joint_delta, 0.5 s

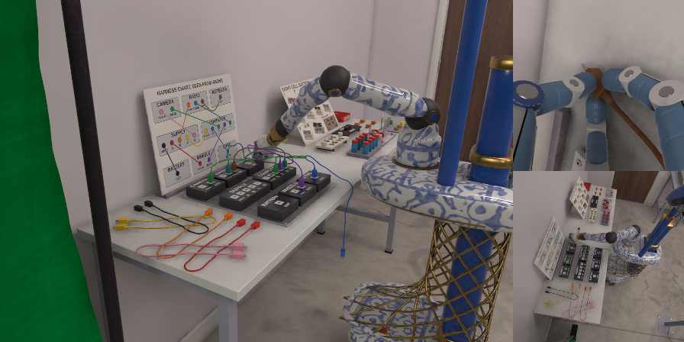R joints -49 66 -50 101 -36 -7 -84, 688 29 818, 67 -31 -67, -61 28 -74, 11, tips 0 -11 145, 12 5 147, -15 6 146. Torso joints 509. Base. Camera -192 1474 1375, 49 -80 -34, -85 -52 0

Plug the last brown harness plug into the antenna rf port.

R508449512508472526487489t500504497i488495493m512495494 B500500500
